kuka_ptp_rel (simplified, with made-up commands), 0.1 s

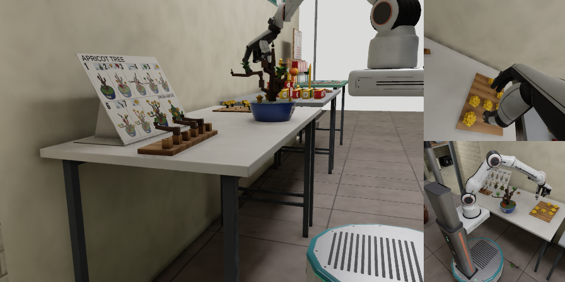R joints 42 33 89 26 38 -64, 638 -388 950, -2 6 -100, 97 -22 -3, 71, tips 21 20 177, 33 112 178, 8 112 178, -14 57 94, -30 55 84. Torso joints 529. Base. Camera 128 1374 945, 39 -90 -19, -92 -39 -2

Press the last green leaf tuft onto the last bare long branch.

PTP_REL {A1 0.78, A2 4.72, A3 -4.72, A4 0.57, A5 3.38, A6 -5.98}
